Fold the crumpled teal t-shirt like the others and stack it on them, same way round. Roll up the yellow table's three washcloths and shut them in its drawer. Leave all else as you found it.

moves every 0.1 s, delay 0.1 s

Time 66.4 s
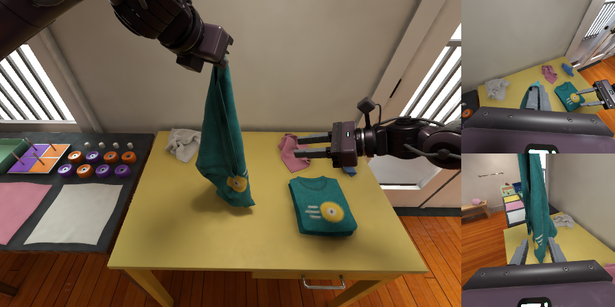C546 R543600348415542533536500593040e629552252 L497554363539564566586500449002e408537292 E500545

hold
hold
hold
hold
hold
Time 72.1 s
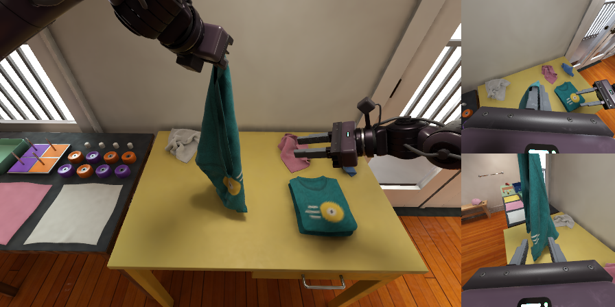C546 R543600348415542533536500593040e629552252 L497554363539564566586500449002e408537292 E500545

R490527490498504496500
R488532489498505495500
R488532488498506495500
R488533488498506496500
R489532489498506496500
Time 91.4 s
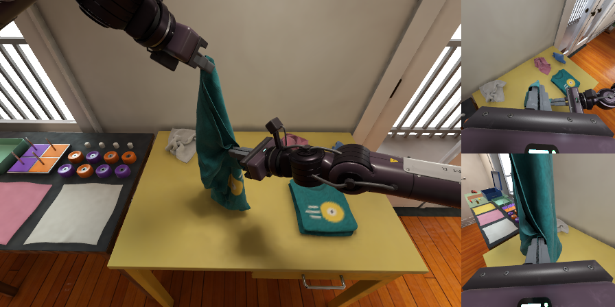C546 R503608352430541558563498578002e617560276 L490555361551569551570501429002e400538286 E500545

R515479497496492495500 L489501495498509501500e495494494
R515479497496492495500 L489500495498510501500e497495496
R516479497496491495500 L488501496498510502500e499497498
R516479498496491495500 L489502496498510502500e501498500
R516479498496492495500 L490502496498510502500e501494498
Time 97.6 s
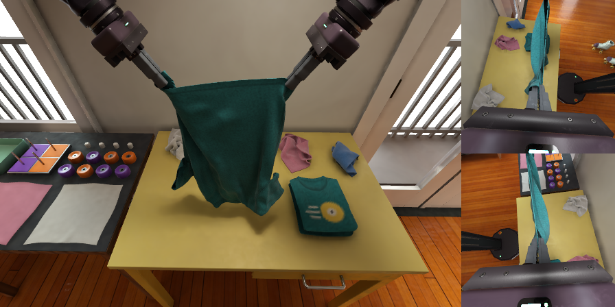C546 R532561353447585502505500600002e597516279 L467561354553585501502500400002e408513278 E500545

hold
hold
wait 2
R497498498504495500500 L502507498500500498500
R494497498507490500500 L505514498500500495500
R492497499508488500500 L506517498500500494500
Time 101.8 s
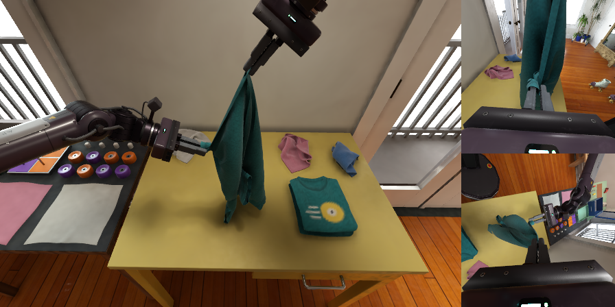C546 R510553353443582501419443518002e587508279 L485609353591542502502500400008e390560279 E500545

R501499498
L498500498500500501503
L487502498
L475505499500500501503
L468506499500501502500
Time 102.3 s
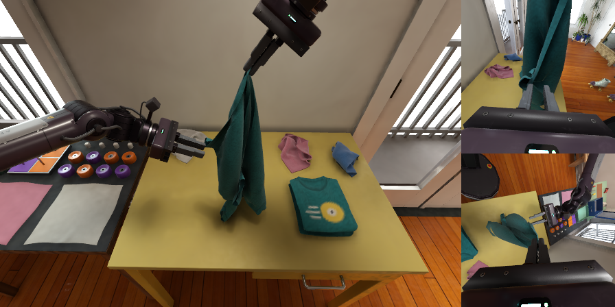C546 R510553353443582501420443518002e587508279 L480610353590543502502500400024e388560277 E500545

L467506498500501502503
L468506499
L469507499500500502503
L469506499e498493499
L472508498500500502507
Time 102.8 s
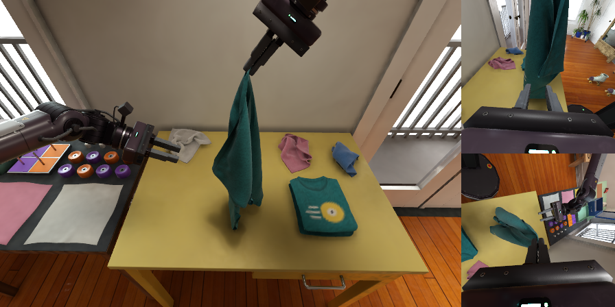C546 R510553353443582501419443518002e587508279 L464614353589545501502500400030e386558274 E500545

L486516497500500501500
L502525496500500499506
L509529495500500498500
L510529496500500498507
L509528496500500498500
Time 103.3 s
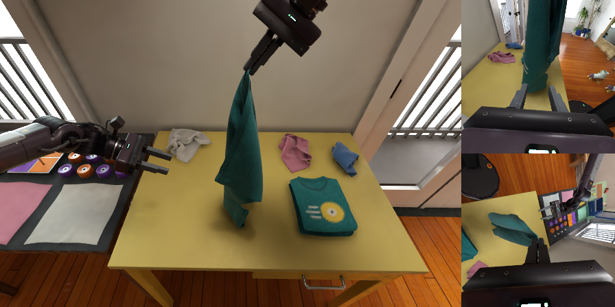C546 R510553353443582501419444518002e587508279 L459626352590545501502500400049e386562275 E500545

L508526495501499498500
L505516496501499498500
hold
hold
hold
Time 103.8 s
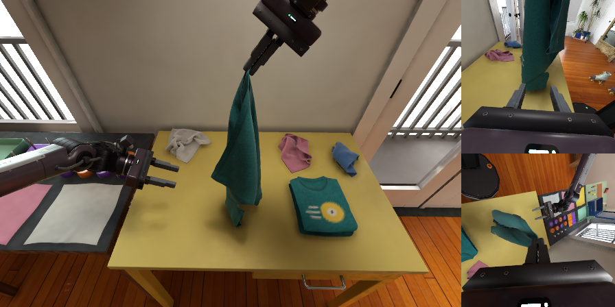C546 R510553353443582501419444518002e587508279 L461635351591542502502500400050e388567276 E500545

hold
hold
R502500498
R503500498
hold
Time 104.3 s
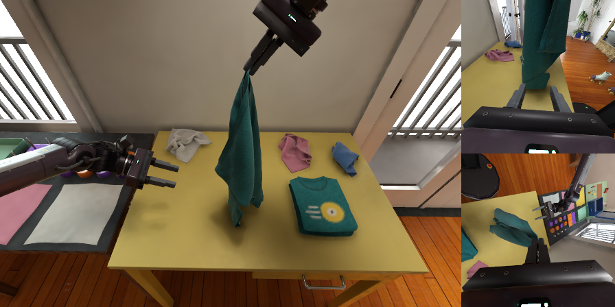C546 R510553353443582501419443518002e587508278 L461635351591542502502500400050e387567276 E500545

hold
hold
hold
hold
hold
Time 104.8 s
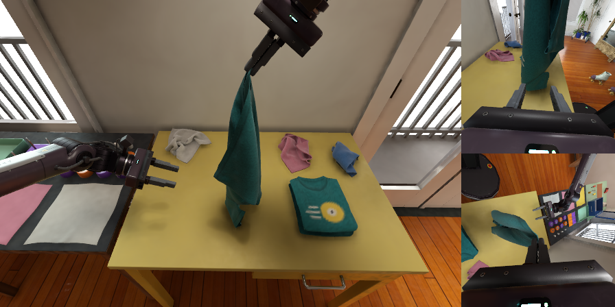C546 R511553353443582501419443518002e587508278 L461635351591542502502500400050e387567276 E500545

hold
hold
hold
hold
hold
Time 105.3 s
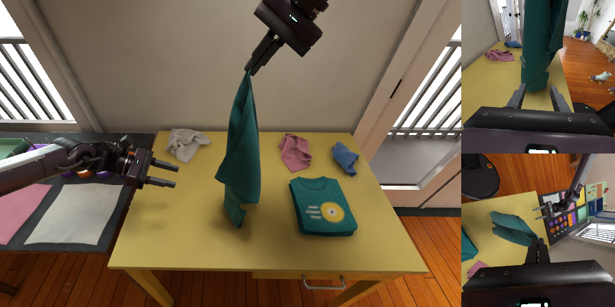C546 R511553353443582501419443518002e587508278 L461635351591542502502500400050e387567276 E500545

hold
hold
hold
hold
hold
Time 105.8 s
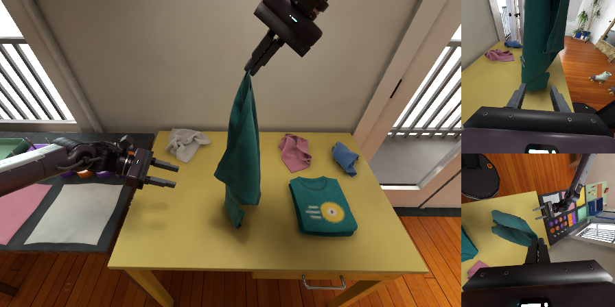C546 R511553353443582501419443518002e587508278 L461635351591542502502500400050e387567276 E500545

hold
hold
hold
hold
hold
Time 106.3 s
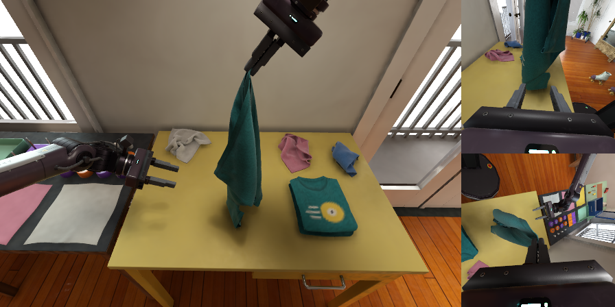C546 R511553353443582501419443518002e587508278 L461635351591542502502500400050e387567276 E500545

hold
hold
hold
hold
hold
L509496501500506500500
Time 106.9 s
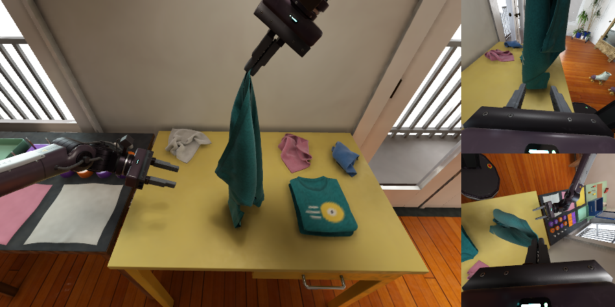C546 R511553353443582501419443518002e587508278 L461635351591542502502500400050e387567276 E500545

L516492502499511499497
L520490503499513498500
L519491503499513498500
L518490503500513499500
L518490501500513499500
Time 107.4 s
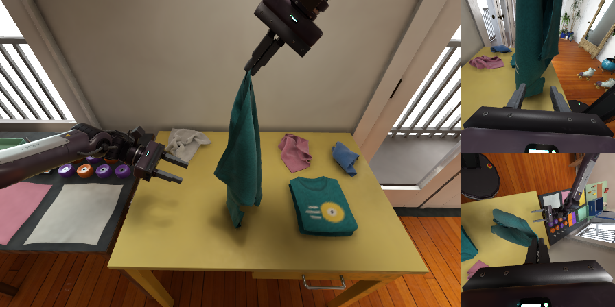C546 R511553353443582501419444518002e587508278 L468632353591539485484499401050e398565286 E500545

L518490501500512498496
L517490502500512498495
L517490503500513499500
L518491503499513499500
L518491502499513498500
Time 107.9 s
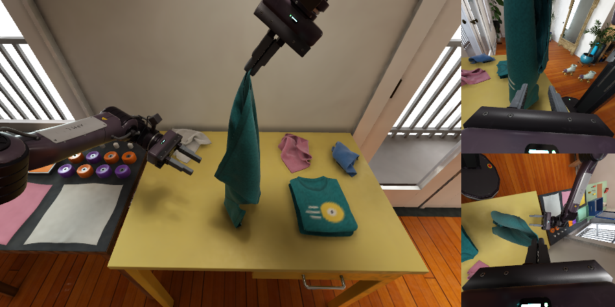C546 R511553353443582501419444518002e587508278 L478627355584537460458500409042e420564300 E500545

L517492500500512498500
L515496495500507499497
L514502490500502500497
L512504488
L512504488
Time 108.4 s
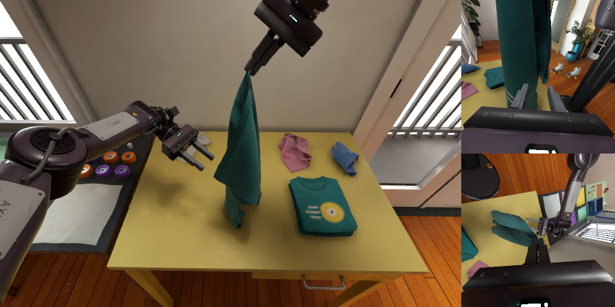C546 R510553353443582501420443518002e587508278 L486625355578535449445500416039e430566302 E500545

L513505489
L513505490
L513505490
L513504490
L508502492
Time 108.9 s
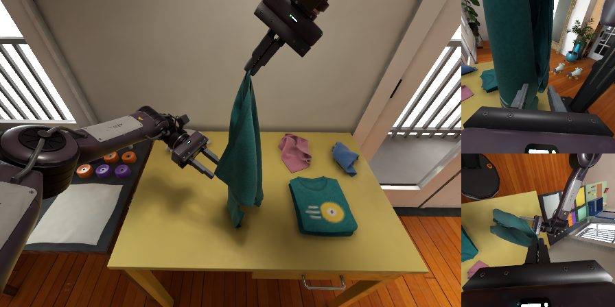C546 R511553353443582501420443518002e587508278 L493628350579535449446500416039e428566302 E500545

hold
L499499498
hold
hold
hold
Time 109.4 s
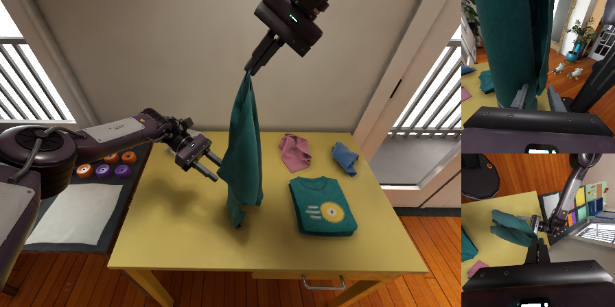C546 R511553353443582501420443518002e587508278 L495629349579535449446500416039e428566302 E500545

hold
L499499498
hold
hold
hold
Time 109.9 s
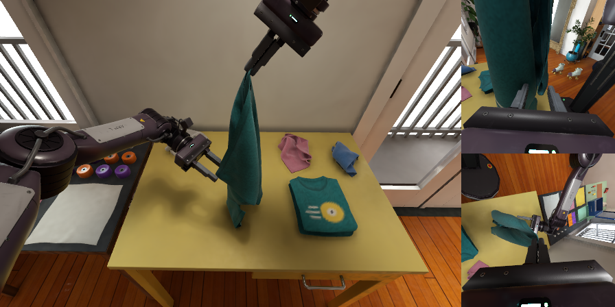C546 R511553353443582501420443518002e587508278 L495629349579535449446500416039e427566302 E500545

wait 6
L500500497500500500491
L500500497500500500481
L500500497
L500500497500500500473
L500501496
L500501496500500500495
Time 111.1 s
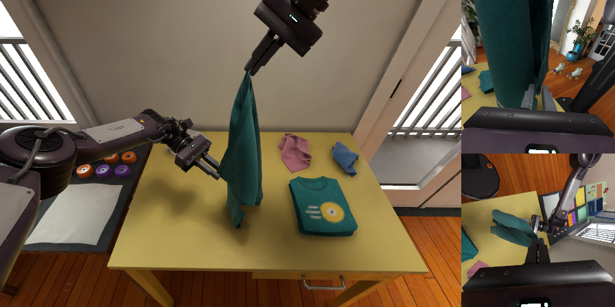C546 R511553353443582501420443518002e587508278 L495630348579535449446500416010e427566302 E500545

L500500497500500500495
L500500497
hold
hold
hold
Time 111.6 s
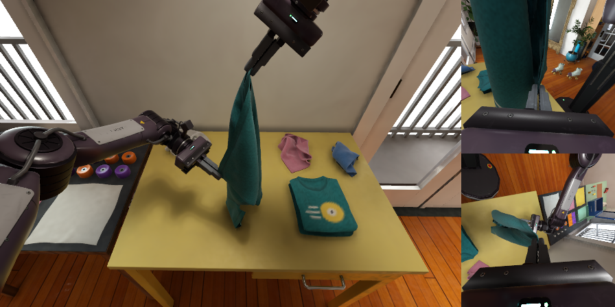C546 R511553353443582501420443518002e587508278 L495630348579535449446500416003e427566301 E500545

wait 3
R503500498497505500500 L495489499501497502500
R507502498494509500500 L489479501502495505500
R508502497493511500500 L486475501503494506500
R507501497492511499500e498500501 L487476500503494506500
R507502498492510499500 L487475501503494506500
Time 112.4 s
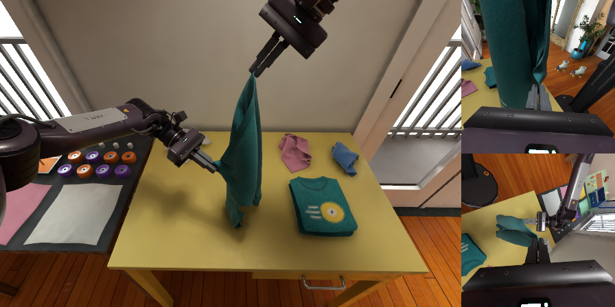C546 R514554352443582501424447536002e589508278 L490621349580543457453499412003e416556298 E500545

R508502499493510499500 L487475501503494506500
R509502499493511499500 L487476501502494506500
R508501498493511500500 L487476501502494506500
R508502498493511500500 L487476501503494506500
R508502498493511499500 L488476501503494505500
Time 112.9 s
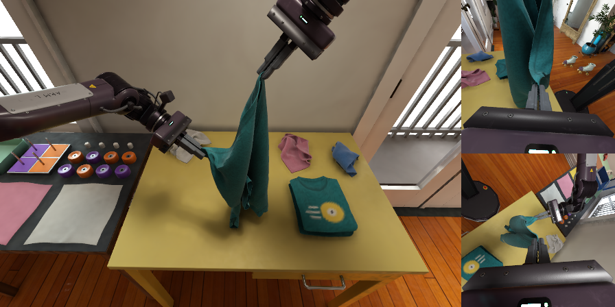C546 R518556353444583501433454558002e590509278 L483608350578554469464499407003e406545292 E500545

R508501498493511499500 L488476501503494505500
R508502498493511500500 L487476501502494506500
R508502498492510500500 L486476502502495506500
R509502498492510499500 L487476502502495506500e497480491
R509503498493511499500 L490478501502495506500
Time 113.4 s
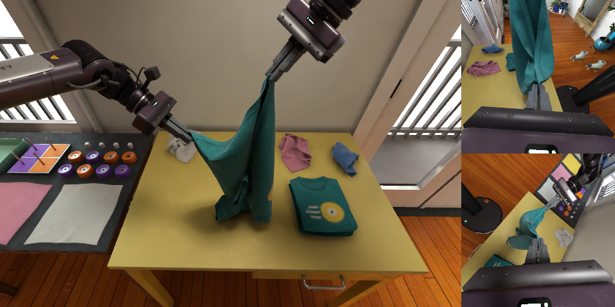C546 R522557353445584500446465577002e591510278 L475595352575563481475500403003e400535285 E500545

R509503498494511499500 L492479499501496507500
R510503498494511499500 L492479499501496507500
R510504498493511499500 L493479500501496506500
R509504498493511499500 L493480500501496506500
R509504499493511499500 L492480499501496507500
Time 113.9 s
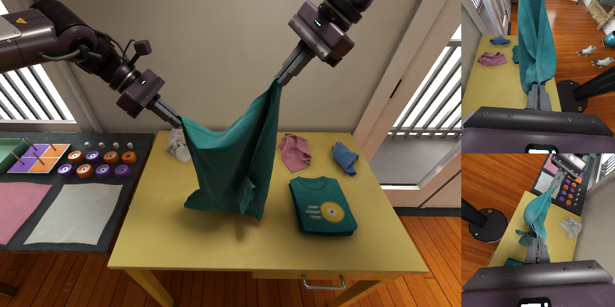C546 R527559353447585501464476590002e593512278 L471584353568572488483499401003e401526281 E500545

R509503498493511499500 L492480499501496507500
R509503498494511499500 L492480499501496506500
R509503498494511500500 L492479499501496506500
R509504498493511500500 L492479499500496507500
R510504498493511499500 L493480499500496507500
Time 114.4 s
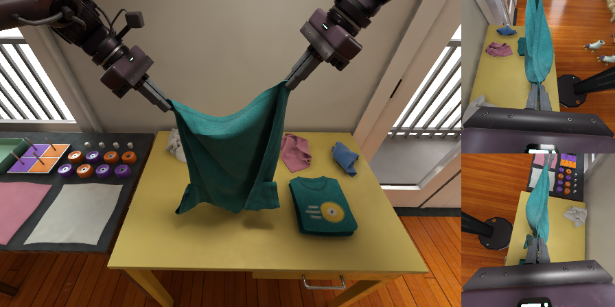C546 R532561353448586501484489598002e596514279 L466573353559581494491499400003e404517277 E500545

R510504498493511499500 L492480500501496506500
R509504498494511499500e499500501 L492479500501496506500
R508503498494510499500e498497500 L492480499501496506500
R505501498496506499500e496498501 L495488498501498504500
Re496500502
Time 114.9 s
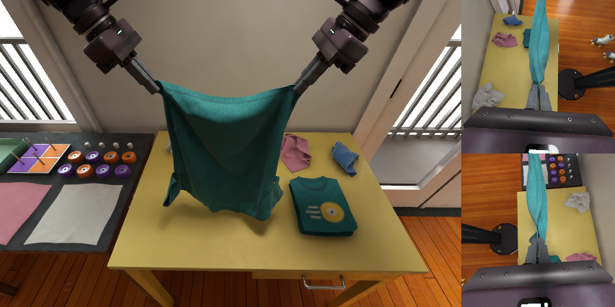C546 R537564353450587501501500600002e596514278 L462563354551586499498500400003e408510274 E500545

hold
hold
hold
hold
R499499497
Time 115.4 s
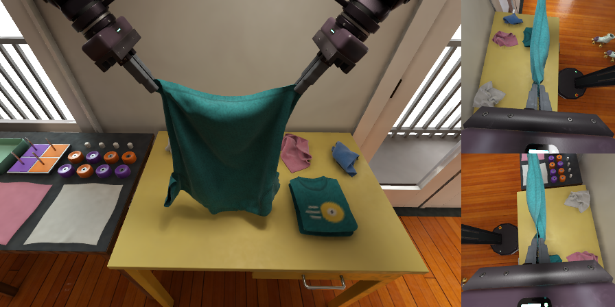C546 R537563353450587501502500600002e596514278 L462563354550586499498500400003e409509274 E500545

R499499497
hold
hold
hold
hold
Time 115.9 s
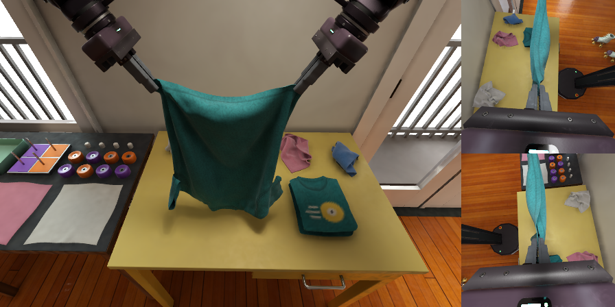C546 R536563352450587501502500600002e596514278 L462563354550586499498500400003e409509274 E500545

hold
hold
L500499498500499500500
hold
hold
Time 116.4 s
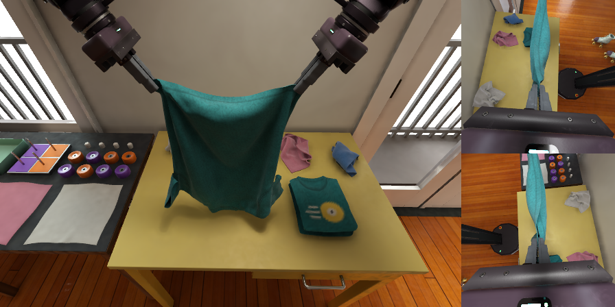C546 R536563352450587501502500600002e596514278 L462563354550586500499500400003e409509274 E500545

hold
hold
hold
hold
hold
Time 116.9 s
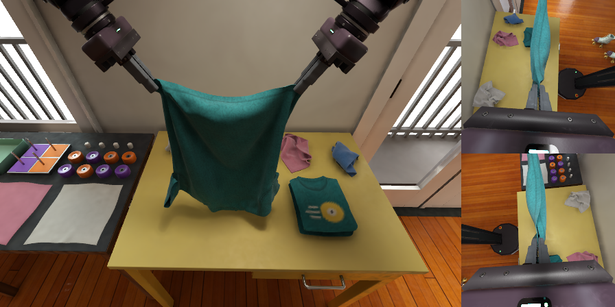C546 R536563352450587501502500600002e596514278 L462563354550586500499500400003e409509274 E500545

hold
hold
hold
hold
hold
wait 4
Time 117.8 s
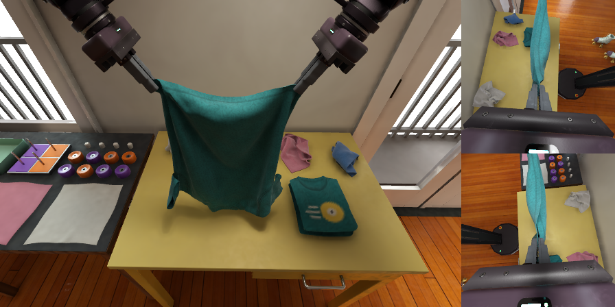C546 R536563352450587501502500600002e596514278 L462563354550586500499500400003e409509274 E500545

hold
hold
hold
hold
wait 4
R500500495 L497500495
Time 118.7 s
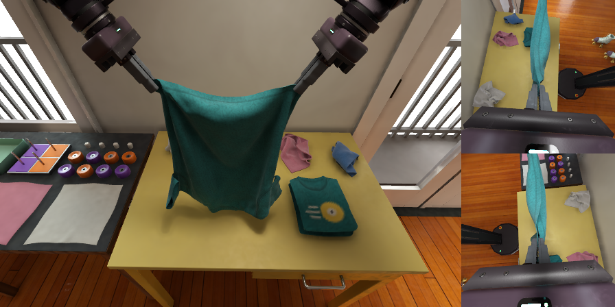C546 R536563352450587501502500600002e596514278 L462563354550586500499500400003e409509274 E500545

R501501492 L494501492
R501501490 L492501490
R501501490 L492501490
R500501491 L493502491
R501501491 L493502491
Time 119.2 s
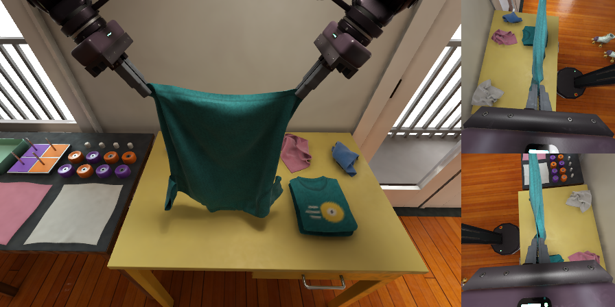C546 R537564349450587501502500600002e599515276 L458564350550586500499500400003e405510271 E500545

R501501487 L495501486
R500501481 L498501481
R500501478 L500500478
R500501477 L500500478
R500501478 L499501479
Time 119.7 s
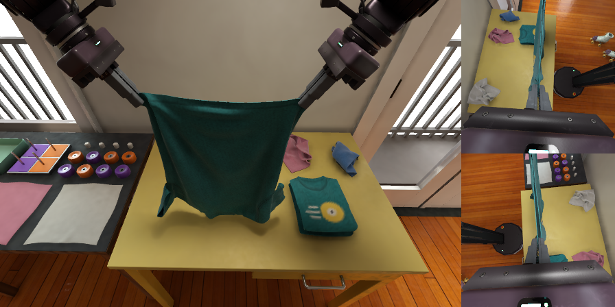C546 R537565341450587501502500600002e606517272 L457565342550586500499500400003e398511266 E500545

R500501480 L499501480
R500501480e510503490 L500501480
R500501479 L500501479
R501500478 L499500478
R501500479 L499500478
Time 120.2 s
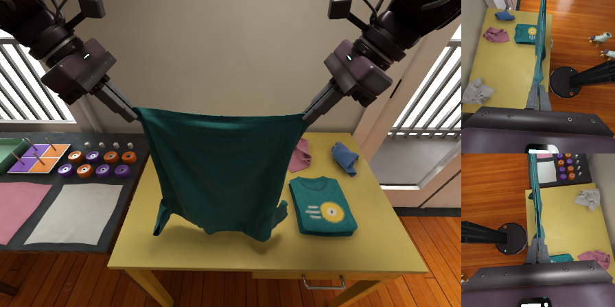C546 R537566329450587501502500600002e614521265 L456566330550586500499500400003e390516258 E500545

R500500479 L500500479
R500501479 L500501480
R500501480 L499501480
R500501480 L499501479
R500501479 L499501479
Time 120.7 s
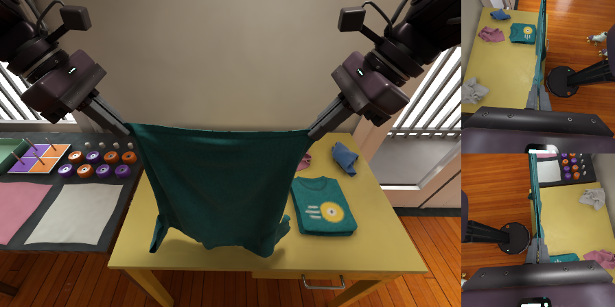C546 R537567319450587501502500600002e618524261 L456567320550586500499500400003e385519253 E500545

R500501480 L500500480
R500500487 L500500487
hold
hold
hold
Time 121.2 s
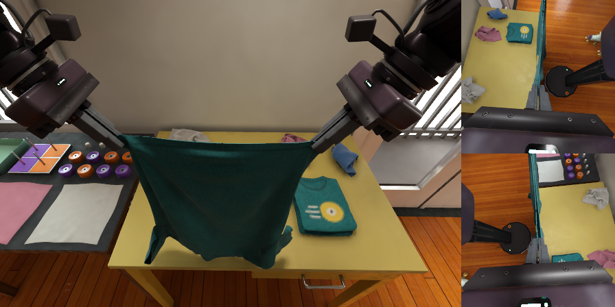C545 R537567313450587501502500600002e621527258 L456567314550586500499500400003e381523250 E500545

hold
hold
hold
R501499497
hold
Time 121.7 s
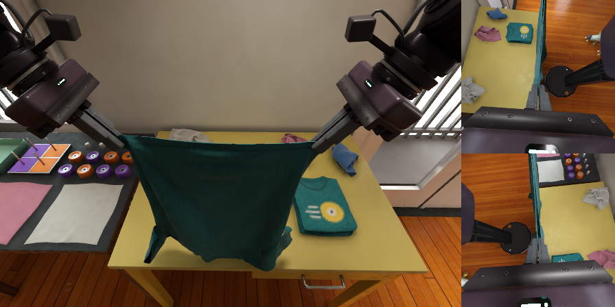C545 R537567313450587501502500600002e621527258 L456567314550586500499500400003e381523249 E500545

hold
R500499499
hold
hold
hold
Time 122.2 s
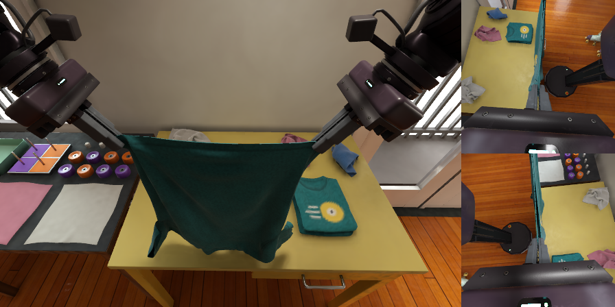C545 R537567313450587501502500600002e621527258 L456567314550586500499500400003e381523249 E500545

hold
hold
hold
hold
hold
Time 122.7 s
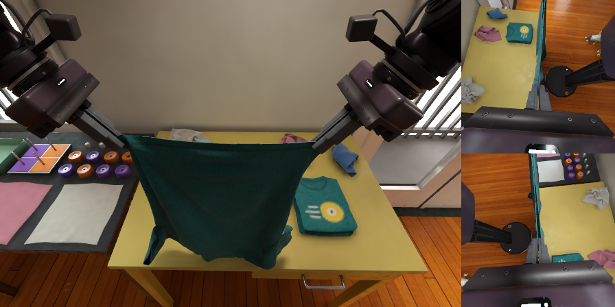C545 R537567313450587501502500600002e621527258 L456567314550586500499500400003e381523249 E500545

hold
hold
hold
hold
hold
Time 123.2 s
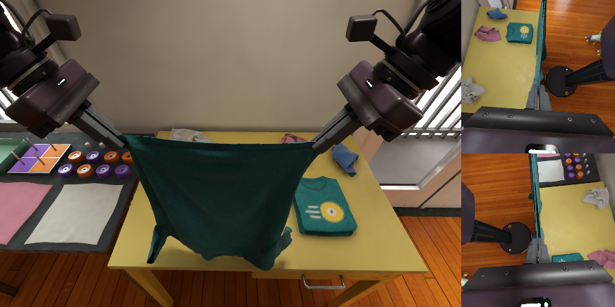C545 R537567313450587501502500600002e621527258 L456567314550586500499500400003e381523249 E500545

hold
E500502
E500516
E500536
E500546
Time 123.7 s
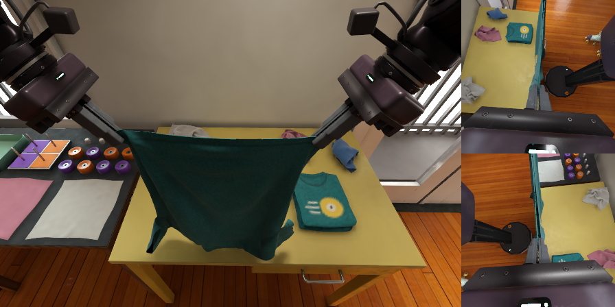C549 R537566313450587501502500600002e621526258 L456566315550586500499500400003e381522250 E500548

E500538
hold
hold
hold
hold
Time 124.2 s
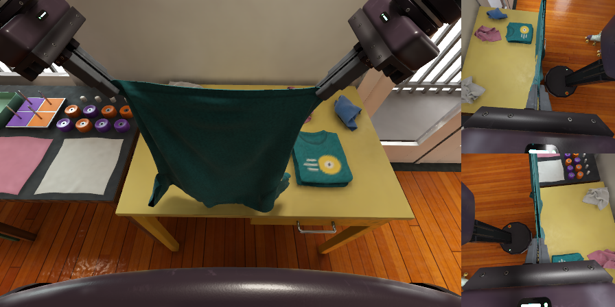C556 R537563315450587501502500600002e621523260 L456563316550586500499500400003e381519251 E500556

hold
hold
hold
hold
hold
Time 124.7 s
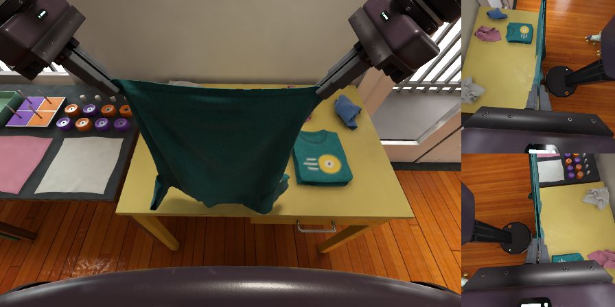C557 R537563315450587501502500600002e621523260 L456563316550586500499500400003e381519251 E500556

hold
hold
hold
hold
hold
hold
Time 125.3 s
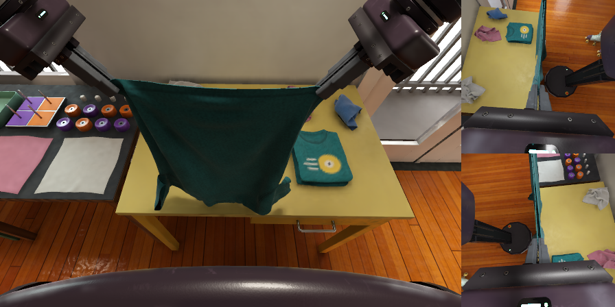C557 R537563315450587501502500600002e621523260 L456563316550586500499500400003e381519251 E500556

hold
hold
hold
hold
hold
hold
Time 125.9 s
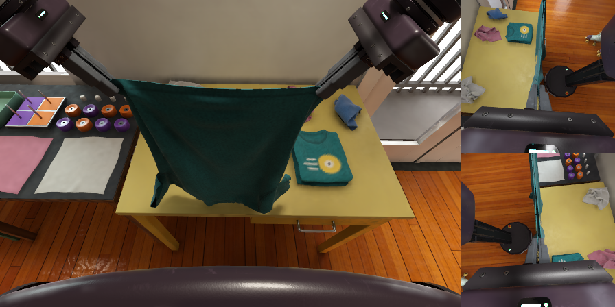C557 R537563315450587501502500600002e621523260 L456563316550586500499500400003e381519251 E500556

hold
hold
hold
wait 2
R500507499 L500506498
R500514499e502504499 L500514498e497510506
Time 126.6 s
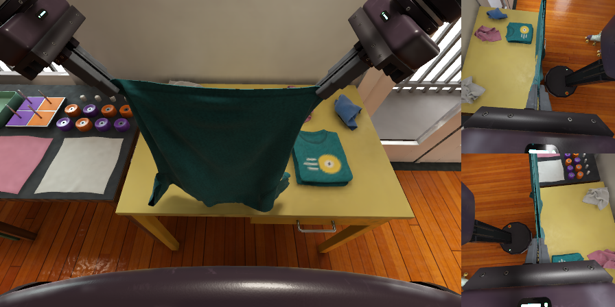C556 R537564315450587501502500600002e622523260 L456564316550586500499500400003e381519251 E500556

R501517499e503505498 L500517499e497511506
R501516499 L499516499e498508504
R501516499 L499516499
R501517500 L500516500
R501517506 L500516506
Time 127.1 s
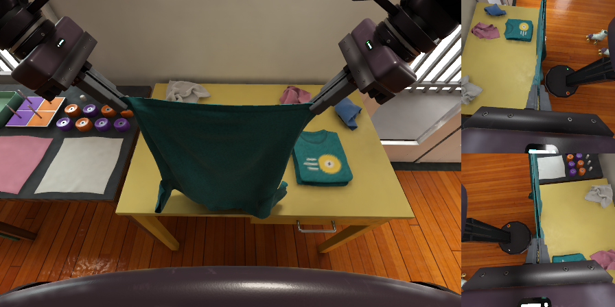C557 R537573315450587501502500600002e623526259 L455573316550586499499500400003e379524252 E500556

R501517513 L500517513
R501517518 L500517517
R501518518 L500517518
R501518517 L500518517
R500516516 L500517516e506504517
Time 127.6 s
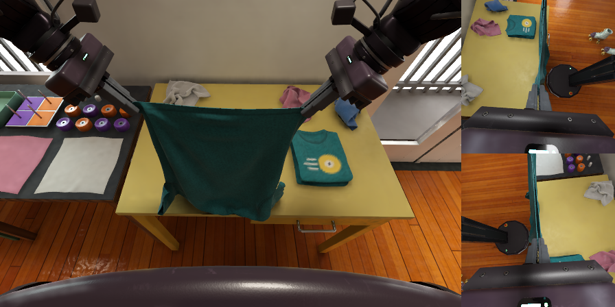C557 R538583323450587500502501600002e621528263 L455583324550586499499500400003e381525257 E500556

R501516515 L500516516
R501517516 L500517516
R501517517e493499512 L500517516
R501517517 L500517517
R501518518 L500518518500500501500
